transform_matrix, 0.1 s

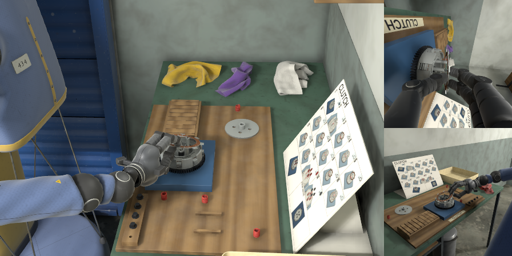R 644 -152 922, 20 96 -19, 4 19 98, 0, tips 0 -10 176, 15 9 178, -15 9 178. Base. Camera 1049 -1318 1805, -23 80 -56, 96 26 -3
matrix: -0.980 0.035 0.197 0.644 0.200 0.186 0.962 -0.152 -0.003 0.982 -0.189 0.922; gripper: 0.000; thumb: 0.000 -0.010 0.176; index: 0.015 0.009 0.178; middle: -0.015 0.009 0.178
base: 0.000 0.000 0.000

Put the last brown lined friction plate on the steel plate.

matrix: -0.980 0.035 0.197 0.644 0.200 0.185 0.962 -0.153 -0.002 0.982 -0.188 0.918; gripper: 0.001; thumb: 0.000 -0.002 0.172; index: 0.015 0.002 0.174; middle: -0.015 0.002 0.174
